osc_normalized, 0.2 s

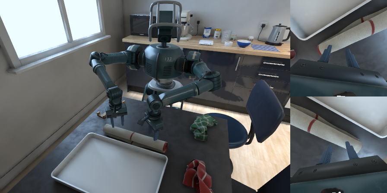R 523 -105 73, 1 0 -100, 64 -77 1, 44. L 526 110 74, 1 0 -100, -65 -76 -1, 44. Base. Camera 1109 300 705, -78 -31 -54, -37 93 0

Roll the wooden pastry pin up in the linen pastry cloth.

[-0.039, 0.000, 0.004, 0.000, 0.000, 0.000, 0.21, -0.045, -0.001, 0.003, 0.000, 0.000, 0.000, 0.21, 0.000, 0.000, 0.000]
